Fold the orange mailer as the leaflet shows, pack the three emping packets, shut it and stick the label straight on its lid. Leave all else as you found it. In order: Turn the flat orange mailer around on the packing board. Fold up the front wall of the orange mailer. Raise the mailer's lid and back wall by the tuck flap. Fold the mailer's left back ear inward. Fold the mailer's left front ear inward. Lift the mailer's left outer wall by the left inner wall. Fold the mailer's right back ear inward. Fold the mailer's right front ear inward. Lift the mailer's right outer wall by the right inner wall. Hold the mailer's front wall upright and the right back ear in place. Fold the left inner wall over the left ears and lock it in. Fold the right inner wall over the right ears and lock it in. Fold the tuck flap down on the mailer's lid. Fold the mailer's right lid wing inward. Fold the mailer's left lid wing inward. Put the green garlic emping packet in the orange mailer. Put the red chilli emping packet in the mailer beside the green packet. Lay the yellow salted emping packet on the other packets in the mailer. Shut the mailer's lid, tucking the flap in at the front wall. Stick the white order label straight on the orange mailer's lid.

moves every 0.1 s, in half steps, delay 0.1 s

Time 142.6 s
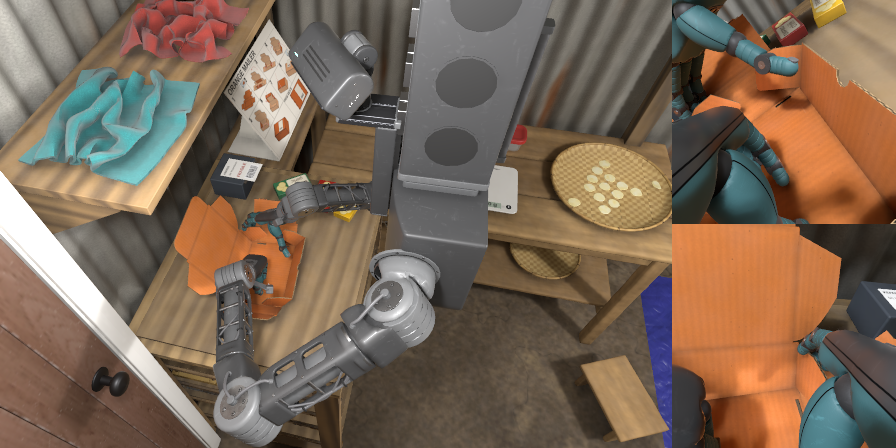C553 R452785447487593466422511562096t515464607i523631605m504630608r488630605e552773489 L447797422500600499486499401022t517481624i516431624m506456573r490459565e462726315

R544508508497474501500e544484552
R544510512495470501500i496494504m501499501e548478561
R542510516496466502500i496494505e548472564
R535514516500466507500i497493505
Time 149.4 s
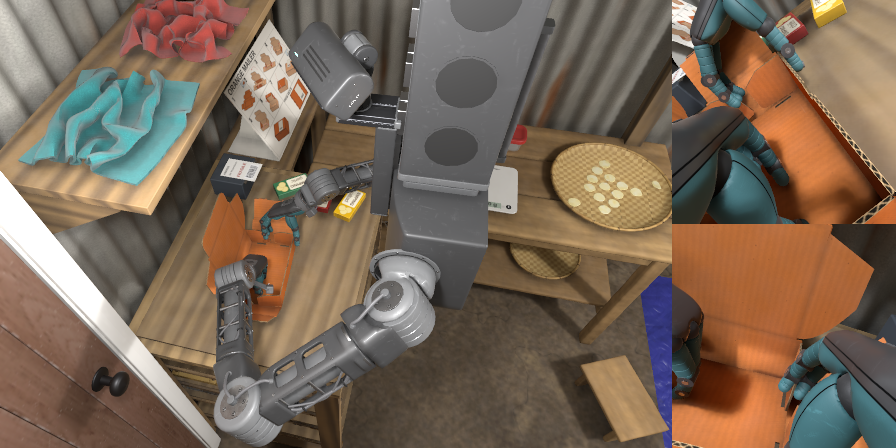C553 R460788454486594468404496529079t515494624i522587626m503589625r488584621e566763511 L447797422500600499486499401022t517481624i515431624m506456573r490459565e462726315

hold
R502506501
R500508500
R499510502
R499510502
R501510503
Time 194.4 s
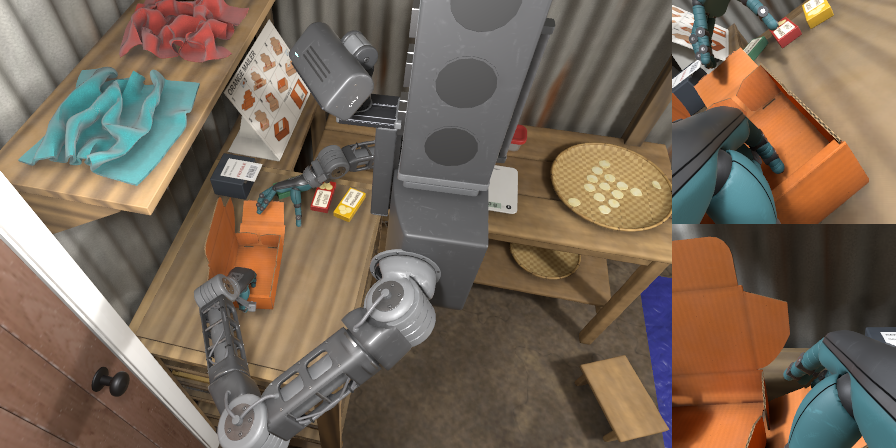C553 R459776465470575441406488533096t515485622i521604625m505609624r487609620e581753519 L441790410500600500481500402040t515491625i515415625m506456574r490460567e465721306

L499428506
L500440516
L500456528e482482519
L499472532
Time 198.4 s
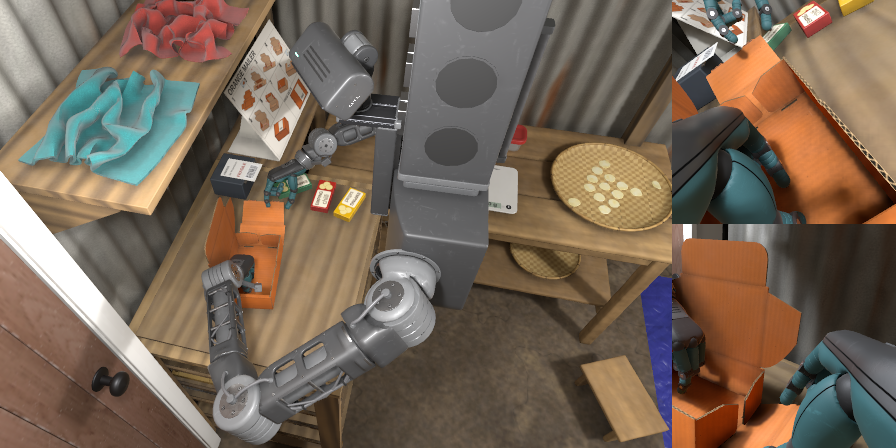C553 R458778479482582446407468482028t515516625i515575625m506544574r490540566e572732540 L439797422501600500493500400016t516475624i516432625m506457574r490460566e462726316

R494502529512468514500t500507499i500494499m500500499r500500499 L502526497
R494504526512468514500t501514498i501488498m500500497r500500497 L503526495t497502501i499498501
R491504527512468514500t500501500i500502500m500500501r500500501 Lt497501501
R492506525512468514500t500496501m500500502r500500501 Lt498496500i500503500m500500498r500500498
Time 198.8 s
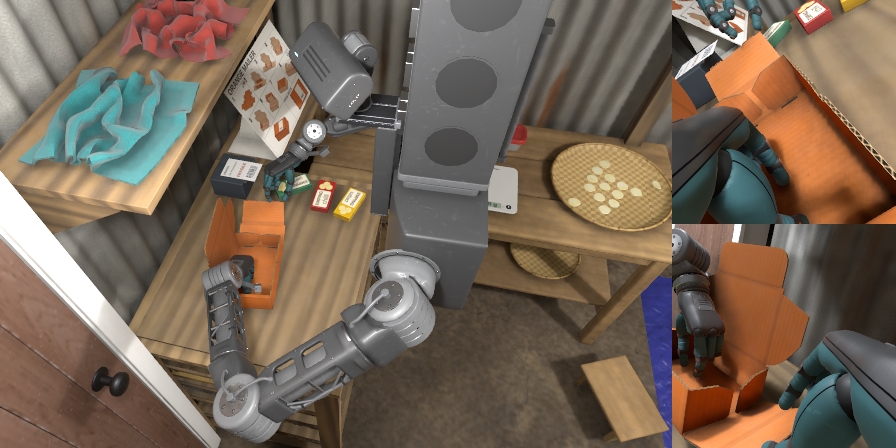C553 R456779485485585450418461458012t516527623i516564624m506544572r490540564e568738537 L439797423500600500493500400018t517477624i516431625m506457575r490460566e461726317

R489506526514468515500r500500502 L504528493t499490498i501508498m500500497r500500497
R489506526514468515500t500497500 Lt498492499i500506499m500500497r500500497
R489506526512468514500 Lt498494499i500504499m500500497r500500497
R490508524512468514500 Lt497497500i499499501m500500497r500500497
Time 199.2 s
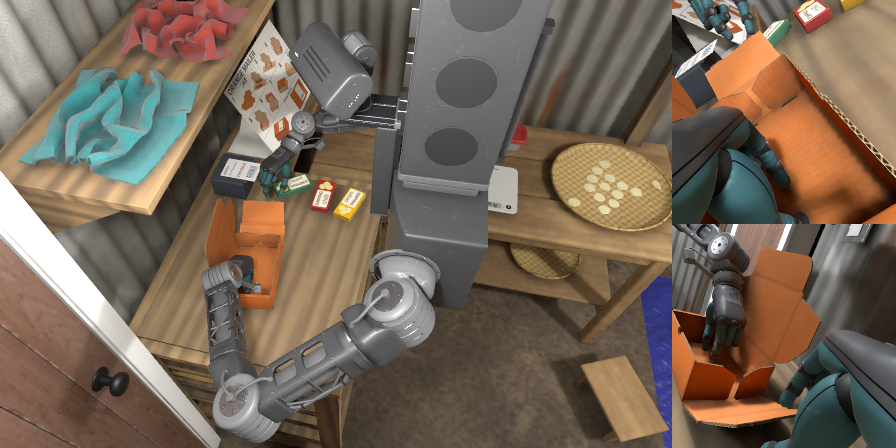C553 R454780491486588455435458437022t515521624i515572625m506544574r490540566e561742535 L438797422500600499493499400014t518475623i516436624m506457571r490459563e461726317

R489508526513470513500 Lt497498500i499497501m500500497r500500497
R490508524513472513500 Lt497499500r500499498
R489506522513474513500 Lt497500500i499495501m500499500r500499500
R491506518512476512500 Lm500500501r500500502
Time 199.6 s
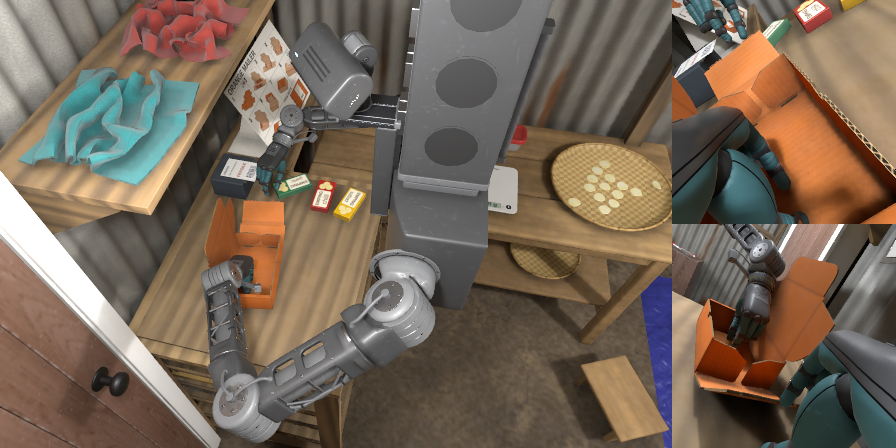C553 R451782496486591460455458421022t515521624i515572625m506544574r490540566e553744535 L439797422500600499493499400014t518476623i516436624m506456568r490459560e461726317

R493506516508480510500 Lt497500501m500500502
R498504511504488505500 Li499494501m500500502r500501502
Lm500500502r500500502
Lt497501501m500500502
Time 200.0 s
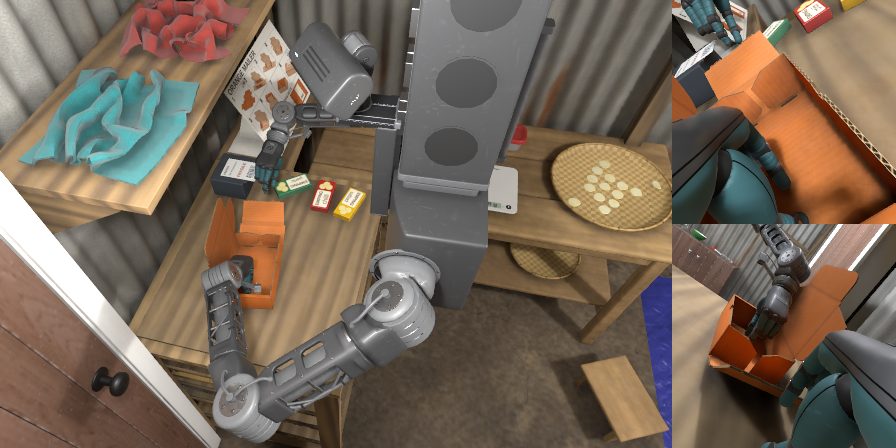C553 R449783499486592463468460414022t515521624i515572625m506544574r490540566e549744534 L438797422500600499493499400014t518475623i516435624m506456570r490459562e461726317

Lr500500501
hold
Lm500500501r500500501
hold
R504500500
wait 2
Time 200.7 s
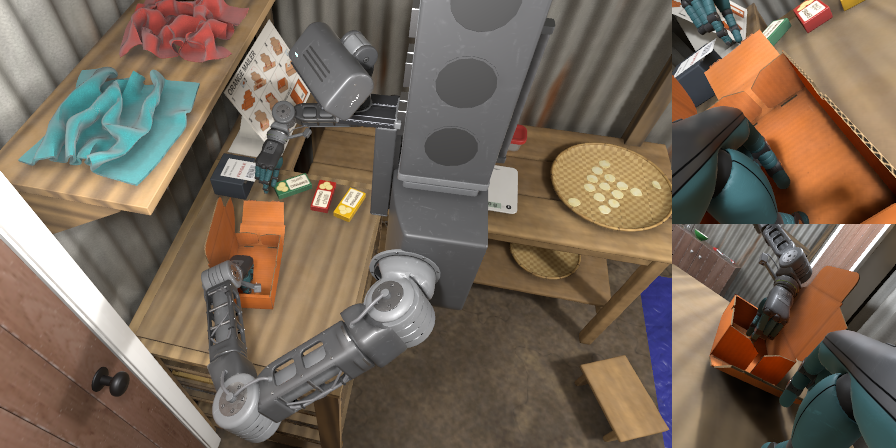C553 R450783499486592463467460414022t515521624i515572625m506544574r490540566e550744534 L438797422500600499493499400014t518475624i516435624m507457572r490459564e461726317

R502504501
R502522497497500501500
R503538490493500503500 L507526497
R502540480491498504500e498518485
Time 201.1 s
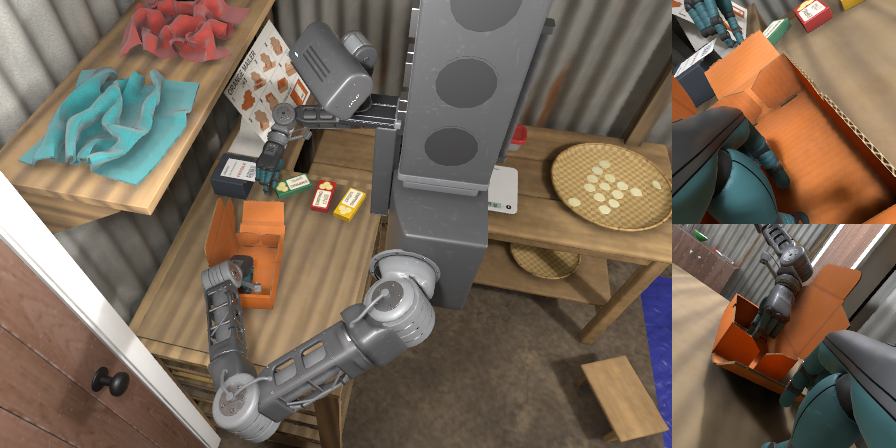C553 R450787498485591461468458415022t515521624i515572625m506544574r490540566e550746533 L438797422500600499493499400015t518475624i516434624m507457572r490459565e461726317

R500528472491496504500
R498504464488494505500
R497484459485492505500
R496470456484488504500
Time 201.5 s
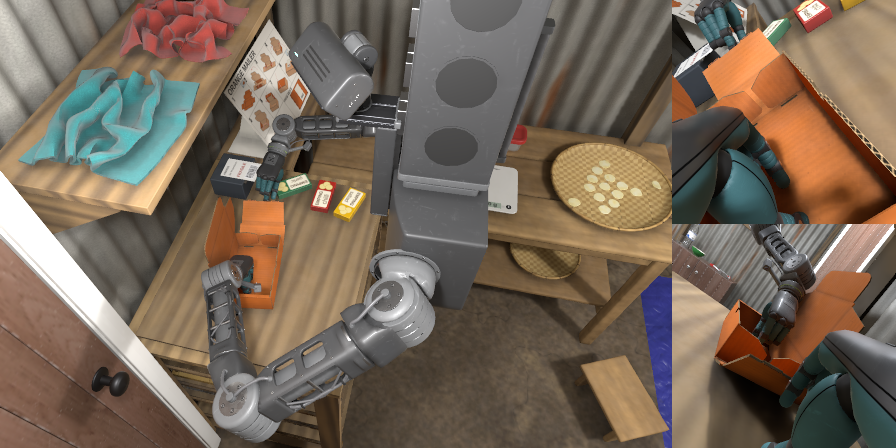C553 R449789491484587454472451417022t515521624i515572625m506544574r490540566e549749530 L438797422500600499493499400015t518475624i516434624m507457572r490459565e461726317

R495468450486484503500
R493468445489480503500
R490468438489476503500
R489474428482474503500
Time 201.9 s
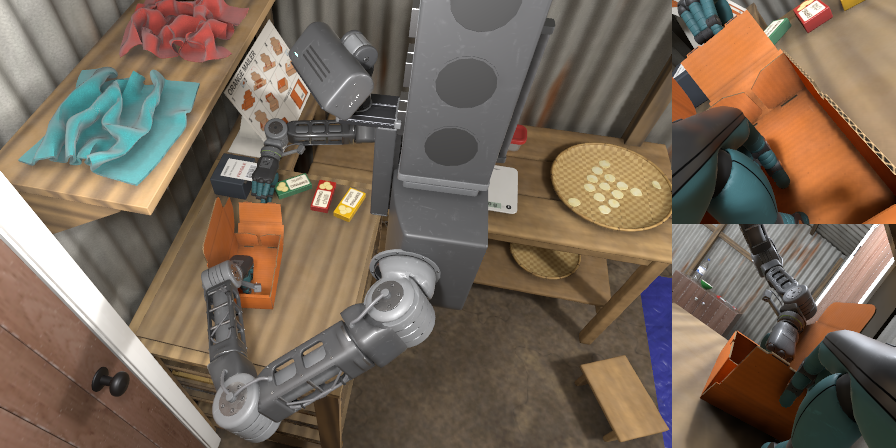C553 R447781478489581443486442420022t515521624i515572625m506544574r490540566e541752526 L438797422500600499493499400015t518475624i516434624m507457572r490459565e461726317

R489482421476476502500
R494496436474486501500
R498508460477494503500
R502516466487500502500i499501501
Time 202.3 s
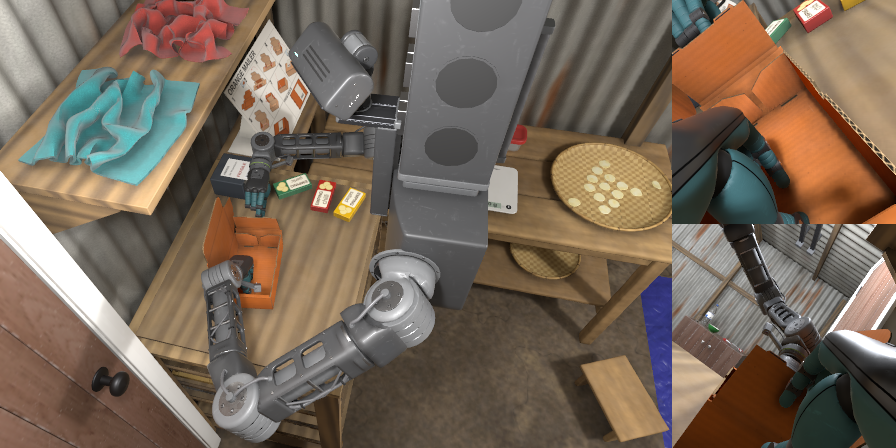C553 R446779465495571430495430429022t515521624i515572625m506544574r490540566e534756519 L438797422500600499493499400015t518475624i515434624m507457572r490459565e461726317

R498516460500500500500
R500518461515500498500e496498502
R499520467530500497500
R499522474541502497500
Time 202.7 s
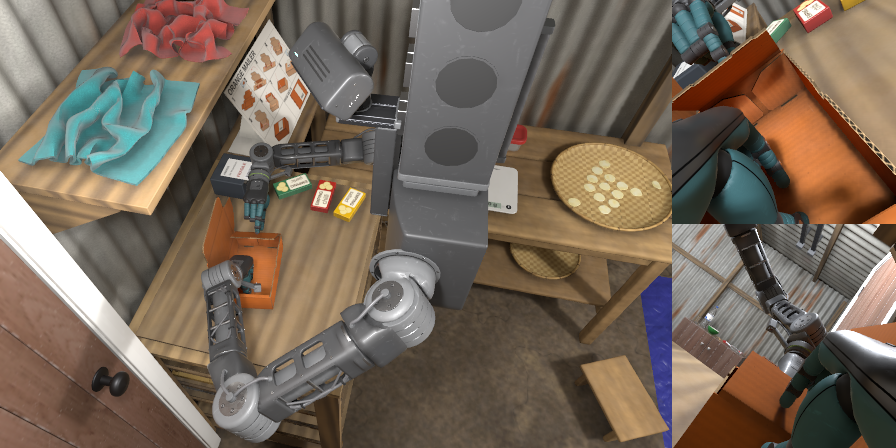C553 R445783457496576435495435424022t515521624i515572626m506544574r490540566e533758517 L438797422500600499493499400016t518476624i515434624m507457572r490459565e461726317

R500522477550502497500
R501522479559500495500
R501522482561500495500
R502520485561500495500
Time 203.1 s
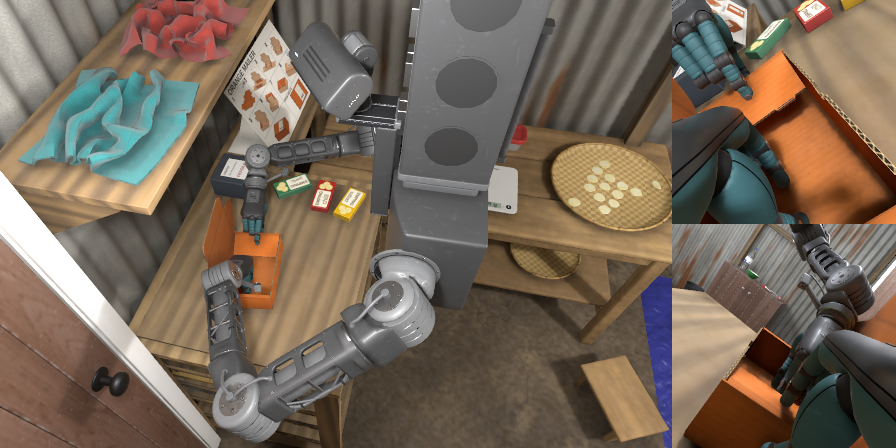C553 R445788454498595470494470405023t515521624i515573626m506544574r490540566e528753521 L438797422500600499493499400016t518476624i515434624m507457572r490459565e461726317

R502520489556502496500i500499499
R500514496536502498500
R503508499
Ri500499500
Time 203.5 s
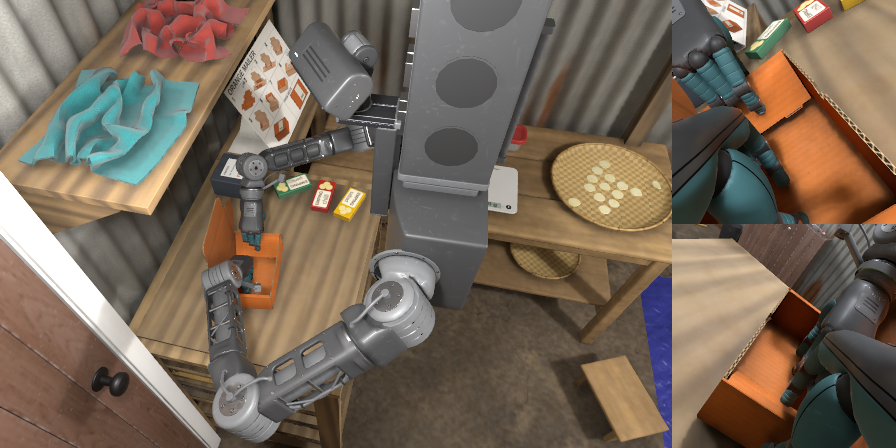C553 R445790453499600496493496400023t515521624i515573625m506544574r490540566e522750521 L438797422500600499493499400015t518475624i515433624m507457572r490459565e461726317

hold
Rt500504500i501501500 L507524497
R503506499505500499500i500501500 L507512497
R502510497510500499500t500504500 L507500497
R502510497512498500500t500503500i500501500 L505498496
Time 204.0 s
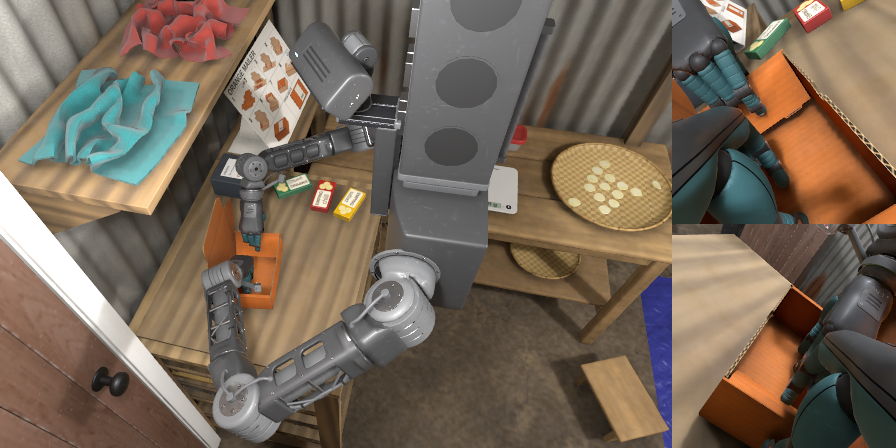C553 R445791453500600500493500400020t515525624i515575625m506544574r490540566e521750521 L439797422500600499493499400016t516475624i515432624m507457572r490459565e461726316

R501508503510498499500t500503500 L501498498i500498501
R500506504t500503500 L500498500
R501506505503500499500i500501500 Lt500502500i500499500m500500502r500501502
R501506505t499503500 Li500499500
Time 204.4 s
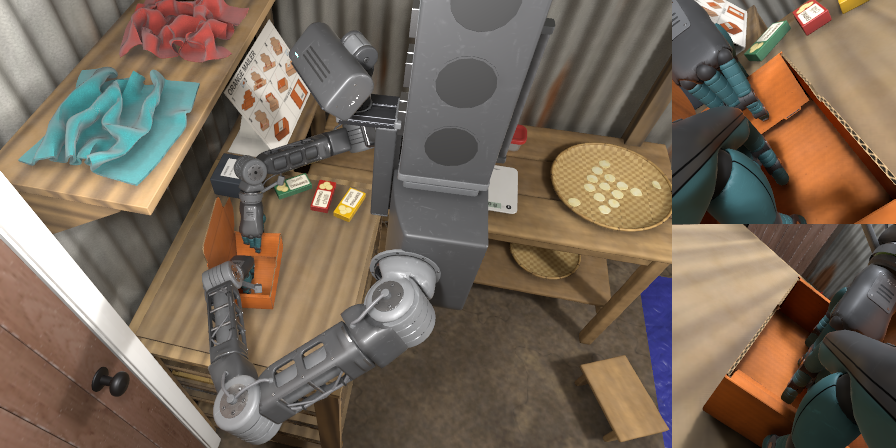C553 R445792454500600505494505400018t515528624i515577625m506544574r490540566e520749521 L439797422500600500493500400018t515476624i515429625m507457573r490460565e462726316

R502506508
Rt500505499i501493500
R501504505m500500499r500500498
R501504505t501506498i501492499m500500498
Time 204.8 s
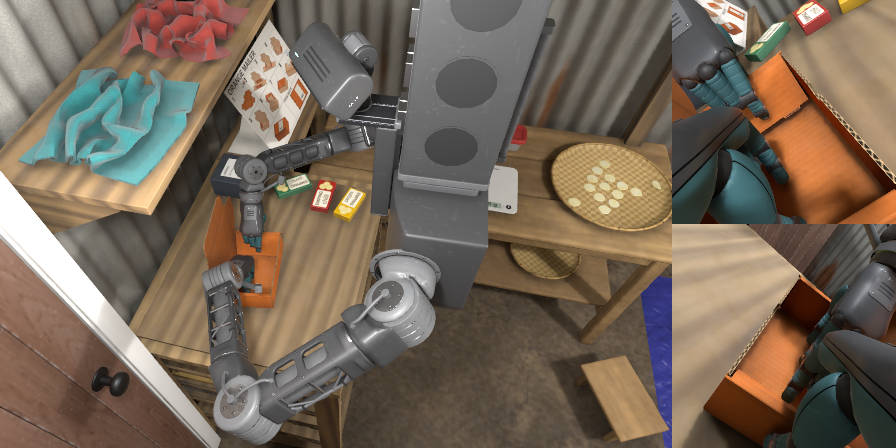C553 R445792454500600505494505400016t515529624i515576625m506544574r490540566e520749521 L439797422500600500493500400020t515478624i515429625m507457574r490460566e462726316

R501504505496500500500t501508498i501492499m500500498r500500497
R500502504488500500500t501509498i501491499m500499498 L500506500
R500502504478500501500t501511498i501491499m500499498r500501498 L500510500
R501502505473500502500t501513497 L500510500
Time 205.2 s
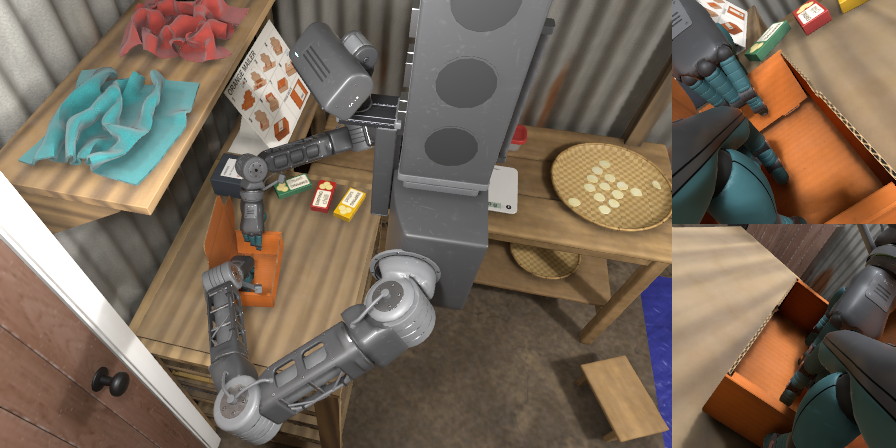C553 R445792455500600498494498400014t515529624i516571625m506544571r490540563e522749522 L439797422500600500493500400020t515478624i515429625m507457574r490460566e462726316

R501502505474500501500t501514496i500493499m500499498 L500512500
R501504505484500500500t501516495i500492498m500499498r500500499
Rt502518495i501492498 Lt499499500
Rt502518494i501491498m500499499
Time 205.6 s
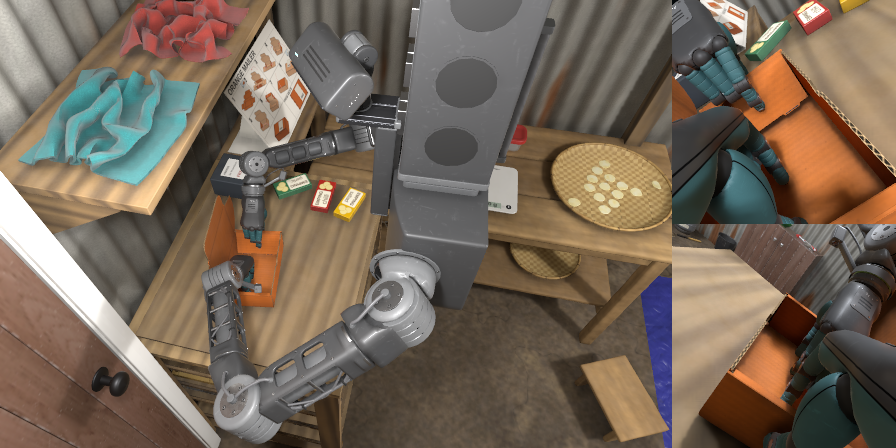C553 R445791455499599487494487401012t516530624i515569624m506545569r490541561e525750522 L439797422500600500493500400021t516479624i515430625m507457574r490460566e462726316

Rt502518494i501491498m500499499r500500499 Lt498498500
Rt502518494i501490498
Rt502519493i501490497
Rt502520493i501490497 Lt498497500i499498501
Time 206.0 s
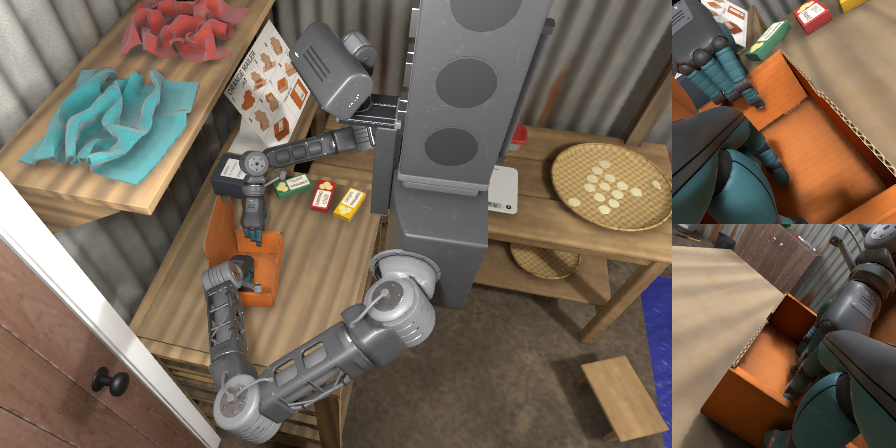C553 R445792456499599487494487401008t516532623i516566624m506545567r490541561e525750522 L439797422500600500493500400021t516479624i515430625m507457574r490460566e462726316

R501504494503500499500t502519493i501490497m500499500r500501499
R502504489515500498500t502519493i501490497m500499499r500501498
R502502485525500496500i501492498m500500498r500501497 L502512497t498496500
R501502482524500498500t501512496i500499500m500500498 Li499497500
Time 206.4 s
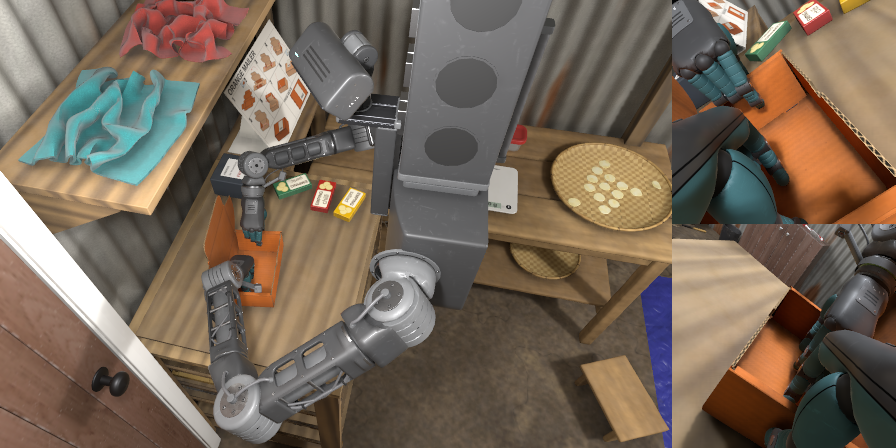C553 R445792456500600498493498400006t516533623i516563623m506544566r490542559e522749522 L439797422501600500493500400021t516479625i515430626m507457574r490460566e462726316

R500502484514500499500t501508498i500504501m500501498r500501498 Lt497496499
R501504487t501505499i500507502m500501498r500501498 Li499497500
R503504488500500500500t500504499i499508501m500500499 Lt497496499i499497500
Rt499503499i500503500m500499501r500499501
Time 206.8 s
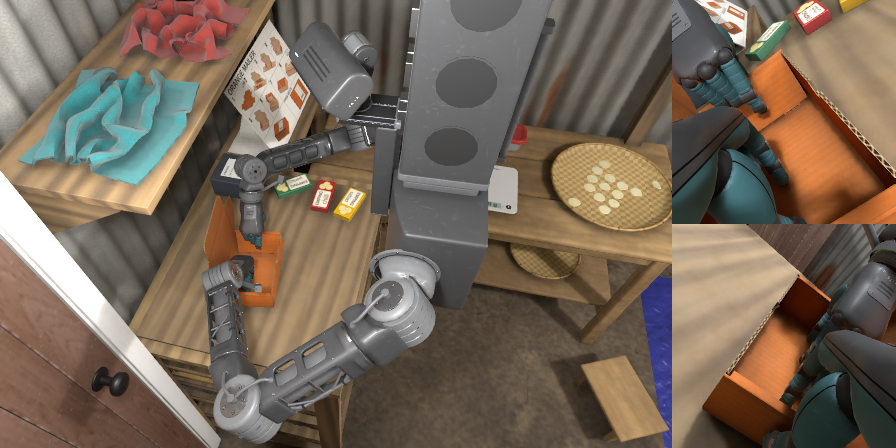C553 R445792455500600505493505400013t516529624i516569625m506545563r490543556e520749521 L439797422500600500493500400020t515478624i515429625m507457574r490460566e462726316

Rt499506499i500497500
Rt501513497i501491499
Rt502522493i502483496
Rt502525492i502483495
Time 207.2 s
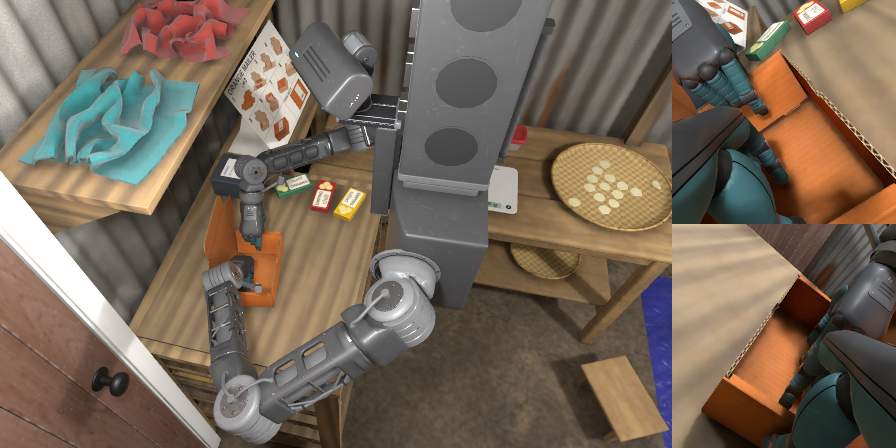C553 R445792455500600506493506400011t515529624i516565624m506544564r490542557e520749521 L439797422500600500493500400019t514477624i515429625m507457574r490460566e462726316

Rt502520493i501491497m500501499r500501499
Rt501515496i500499500 Lt499498500i500497501
Rt503526490i502489496
R500500493t505537483i504477490
R501500494t505537482i504476489
R503500495t505541480i504472487
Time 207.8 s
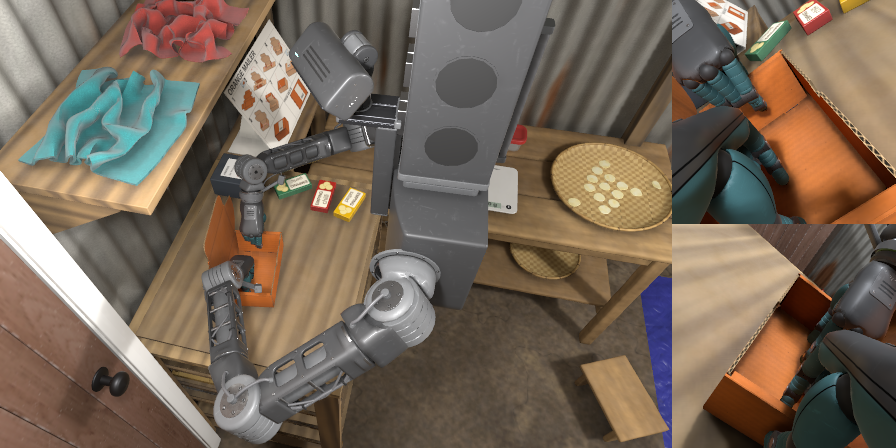C553 R445792455500600506493506400007t516531624i518562623m506545564r490543557e520749521 L439797422500600500493500400020t515478624i515429625m507457574r490460566e462726316

R503502495i504471486 Li499496501
R502502497t506541479i505471486
Rt506542478
Rt506541477r500500499
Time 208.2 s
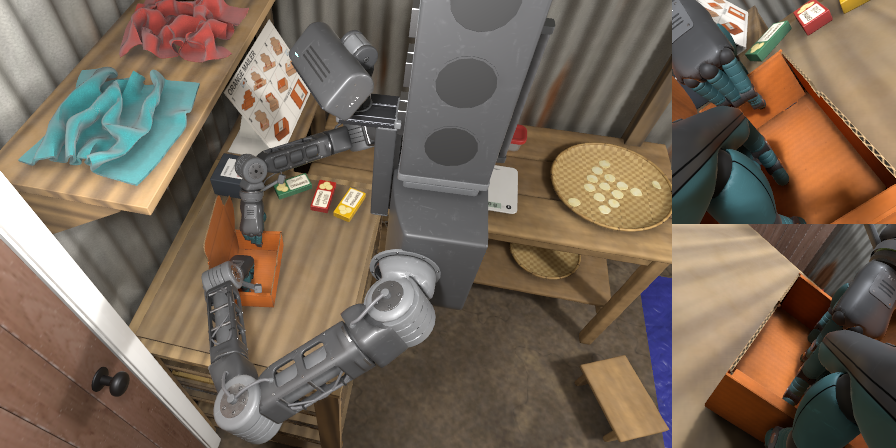C553 R445792456500600506493506400003t516533624i516559622m506545563r490543557e521749521 L439797422500600500493500400019t515477624i515430626m507457574r490460566e462726316

R501500494493500500500t506541477i504478488m500499500
R500500496481500500500i503483490m500499500 Li499495500
R502500497471500501500
R502500497471498501500i503482490 Li499494500
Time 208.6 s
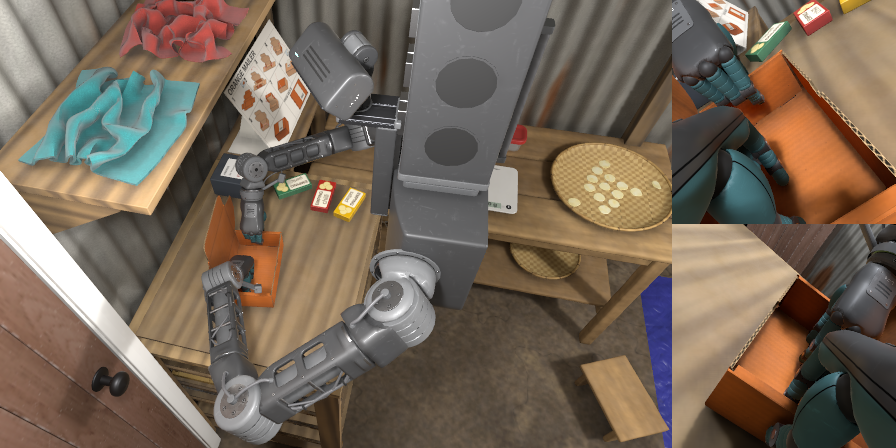C553 R445792456500600501493501400000t516535623i518553621m507546562r490543556e522749522 L439797422500600500493500400019t514477624i515430626m507457574r490460566e462726316

R502500497478498501500 Lt500499500
R501500494486500501500
Li500497501
Rt506540477
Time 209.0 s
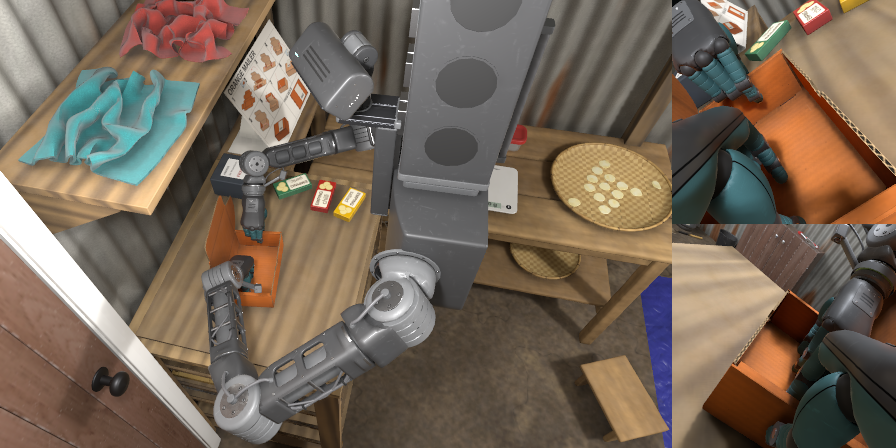C553 R445792456499599488494488401000t516535623i517554621m506547562r490543556e525750522 L439797422500600500493500400020t515477624i515427625m507457574r490460566e462726316

Li500498501
R501502491503500499500t505533483i502487493 L504514498i500498500
R502504489513500498500t504526489i501494498 L504518498
R500508488517500499500t503520492i500499500 L504520498i500498500
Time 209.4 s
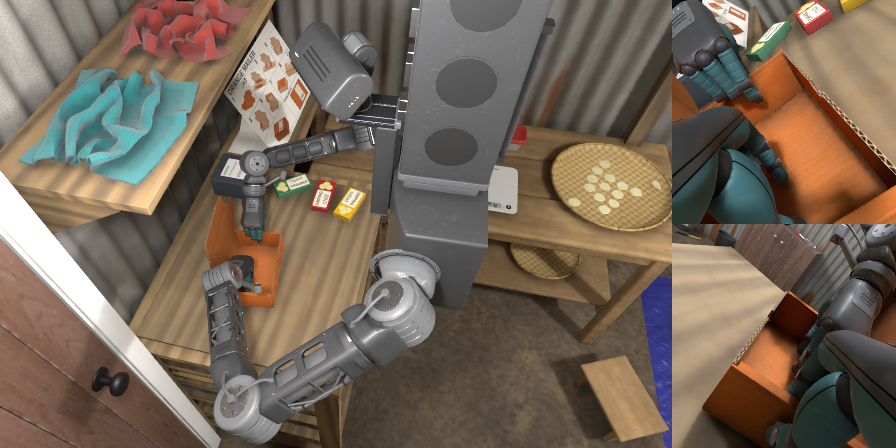C553 R445792456499600491494491401000t516536623i517554621m506546562r490543556e524750522 L439797422500600500493500400021t515478624i515428626m507457574r490460566e462726316

R502512489513500498500t503517494i500502501 L504524498i500499500
R502516489508500498500t503514495i500504501 L505526496
R503520490t502512496i500504501
R503524490t499510497i500501500
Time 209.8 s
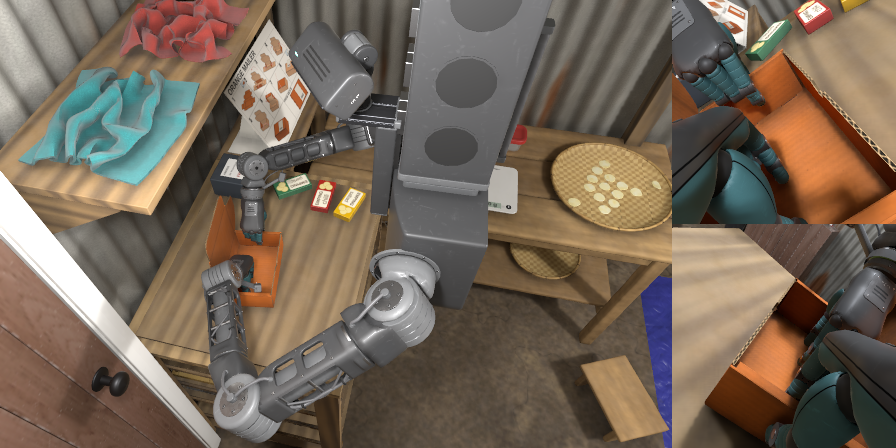C553 R445792456499600501494501400001t517536623i517558623m507546560r490543556e522749522 L439797423500600500493500400021t516479624i516429625m507457574r490460566e462726317

R505526491t499509497i500501500 Li499498501
R504528493i500501500 Lt498496500
R506530494t499509497i500502500
hold
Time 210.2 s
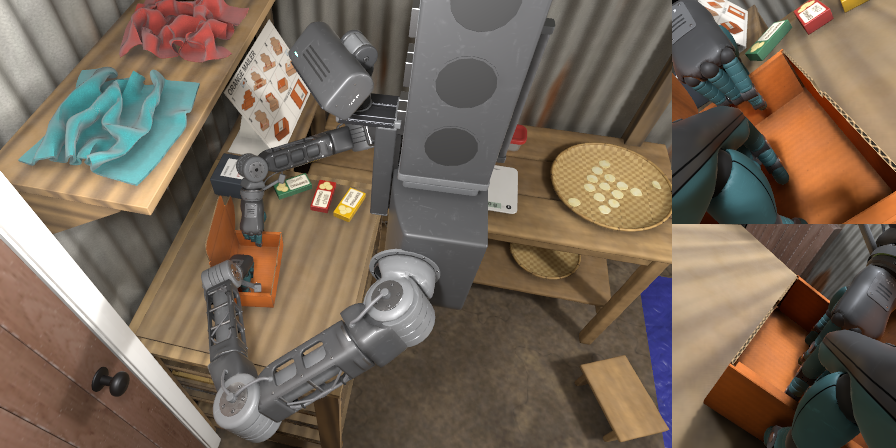C553 R445793456498600501494501400004t517533624i517560623m507545559r490543556e522749522 L439797423500600500493500400022t516479625i515429625m507457574r490460566e462726317

Rt499510498 Lt498495499
hold
Ri499501501 Lt497495499i498498500
hold
Rt500510497i500501500 Lt497494500
Li499498501
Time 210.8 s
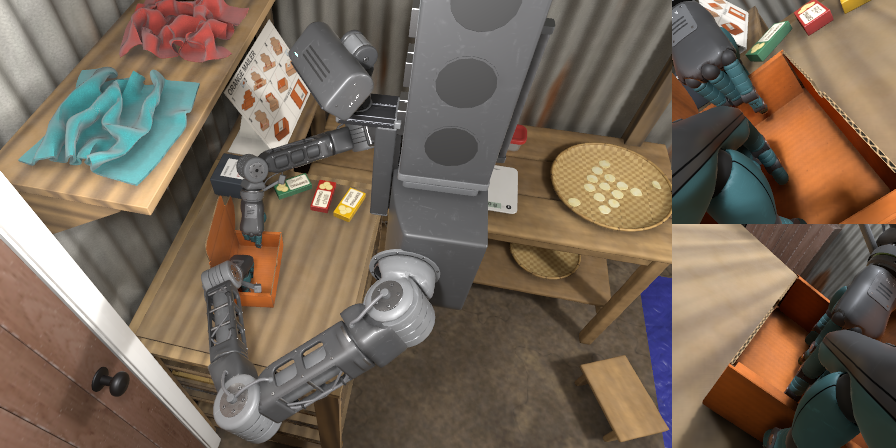C553 R445793455498600501494501400006t516532624i516562624m507545558r490543556e522749522 L439797423500600500493500400021t515479624i515429625m507457574r490460566e462726316

hold
Lt498494499
hold
Lt498493499
Li500497500
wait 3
Lt497493499
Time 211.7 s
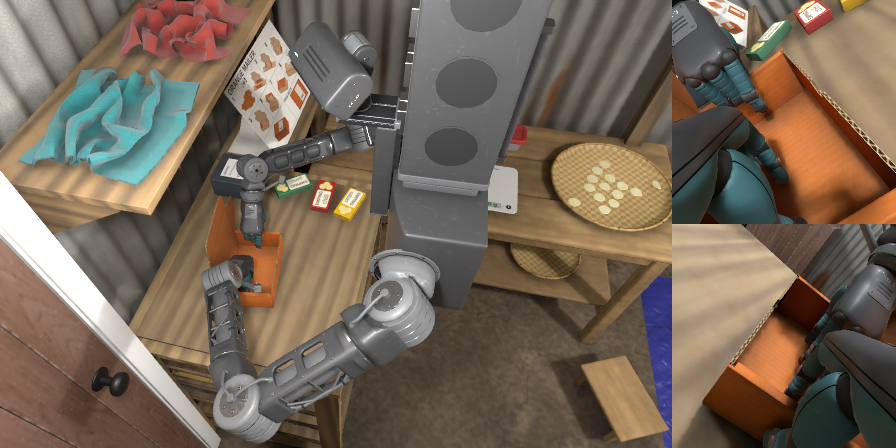C553 R445793455498600501494501400007t517532624i516562623m507545558r490543556e522749522 L439797422500600499493500400021t515478624i515428625m507457574r490460566e462726316

Li499499500
hold
hold
hold
Li500500501
hold
hold
hold
Lt497493499
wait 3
Lt498495499
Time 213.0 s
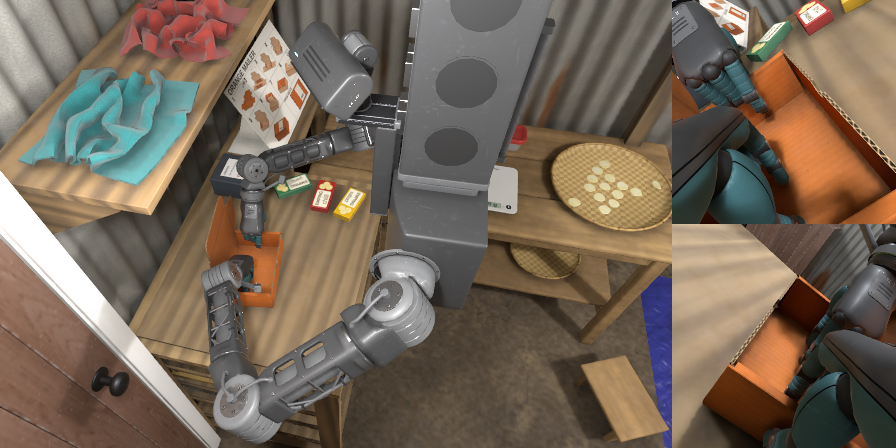C553 R445793455498600501494501400007t517532624i516562623m507545558r490543556e522749522 L439797423500600501493501400018t514476624i515429626m507457574r490460566e462726316

Lt499496499
hold
Lt499497499
Lt499497500i499498500
Lt500497500
hold
Lt500498500
hold
hold
Lt501499501
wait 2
Lt501500501
Lt501501500
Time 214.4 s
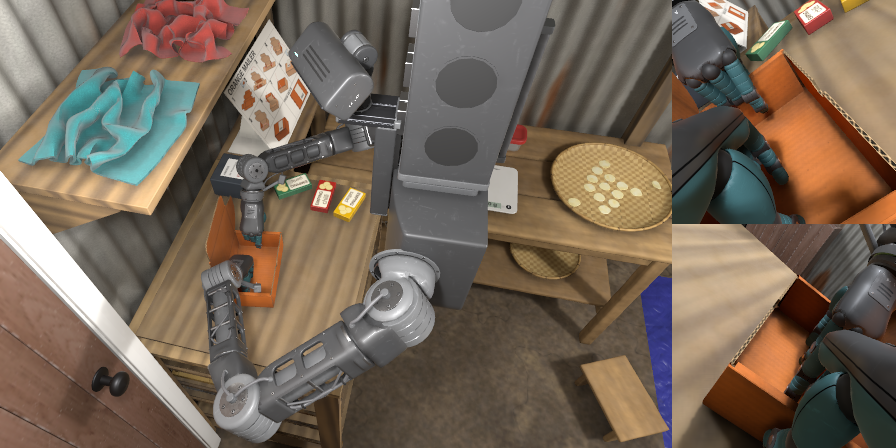C553 R445793455498600501494501400007t517532624i516562623m507545558r490543556e522749522 L438797423500600500493500400018t515476624i515429625m507457574r490460566e462726316

hold
hold
Lt501501501i499498501
hold
Lt501502501i499497501
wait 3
Lt501503500
hold
Li499496500
Li500495500
Lt502503501
hold
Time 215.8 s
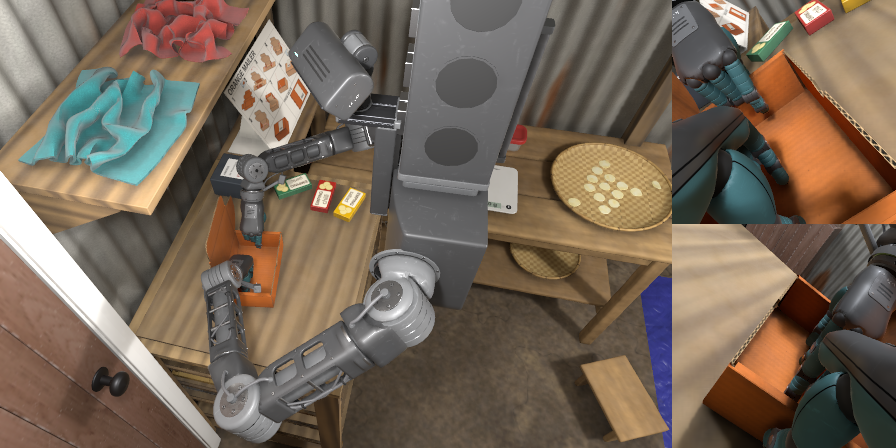C553 R445793455498600501494501400007t517532624i516562623m507545558r490543556e522749522 L438797423500600500493500400019t515476624i515429625m507457574r490460566e462726316

hold
Li499496501
Lt501505502
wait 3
Lt500506501
hold
hold
Lt500507501
Li499497500
hold
Lt500507500
R507524497t499508498i500501501 Lt500507500
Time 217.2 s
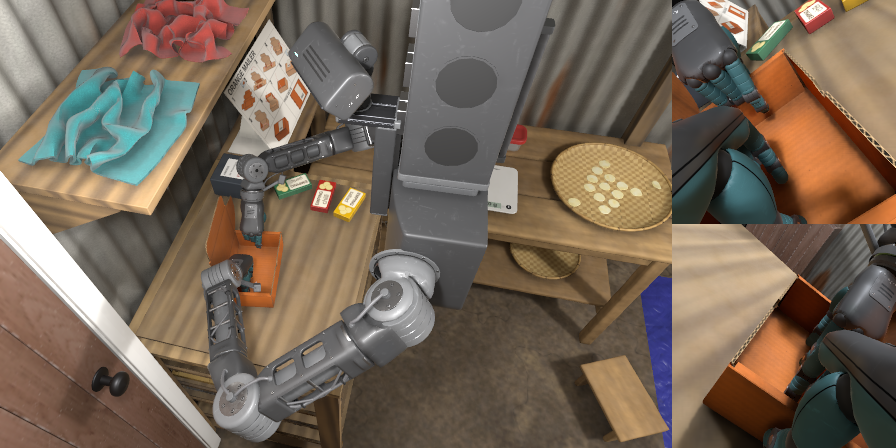C553 R445793455498600501494501400006t517532624i516562623m507545558r490543556e522749522 L438797423500600500493500400020t515477624i515427625m507457574r490460566e461726317

R507516497t499499500i499507502m500499506r500499503
R507508497t499485501i499516502m500499510r500497507
R507502497t499479500i499518501m500499514r500498506 Li500499501
R505498499t499482500m499499514r500499506
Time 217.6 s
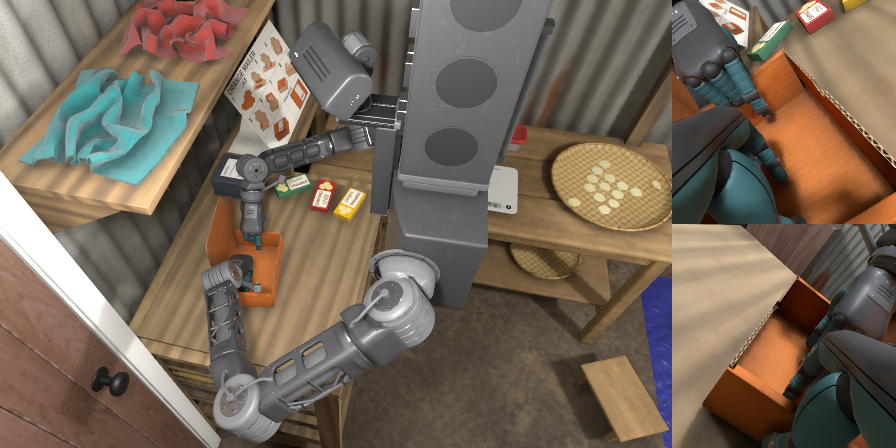C553 R445792455499600501494501400026t516520625i515577626m507543564r490540562e522749522 L438797423500600501493501400020t515477624i514427625m507457574r490460566e462727316

R504498500m499500512r500500505 Lt500507502
R504494498t500497500m499501510
R504484498m500503509
R503464499m500502506
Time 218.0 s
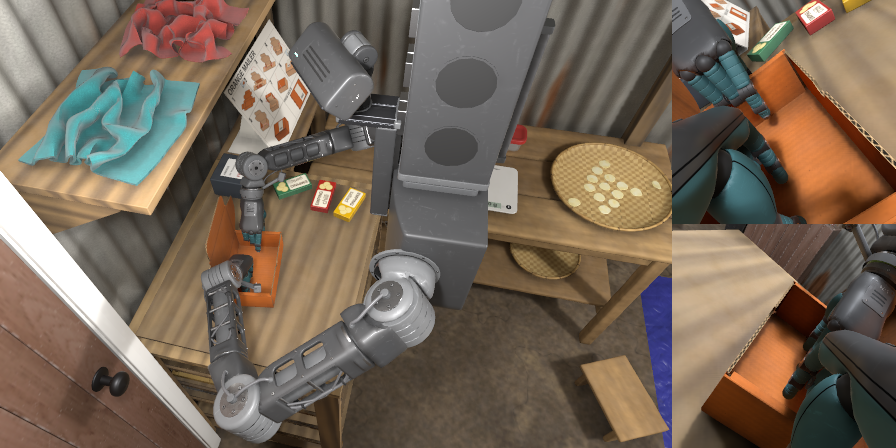C553 R445790455500600500494500400038t515510625i515582625m506544577r490540566e522749522 L438797423500600501493501400020t515477624i515427626m507457574r490460566e462726316

R500438500m500500499 Lt499508501i500501500
R500424496496510502500m500499497
R497420489493532508500m500499496
R493424484489554514500
